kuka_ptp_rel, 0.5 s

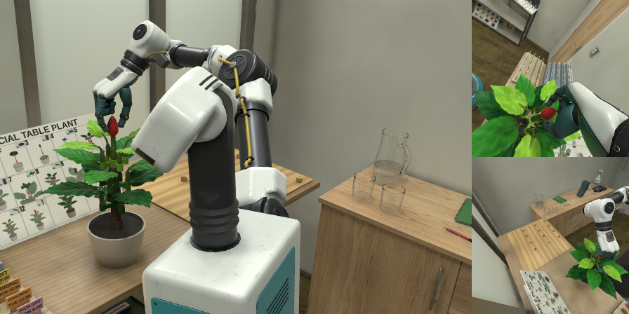R joints -23 134 60 -2 80 92, 510 -408 381, 1 0 -100, 48 88 1, 16, tips 11 26 124, 21 70 125, 7 45 69, -10 41 62, -22 40 56. Torso joints 273. Base. Camera -237 531 823, 37 -84 -40, -90 -43 6

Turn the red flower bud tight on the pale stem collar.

GRIP(0.0)
SET_thumb({thumb_x 3.1, thumb_y 15.9, thumb_z -1.1})
SET_index({index_x -0.8, index_y -15.5, index_z -2.7})
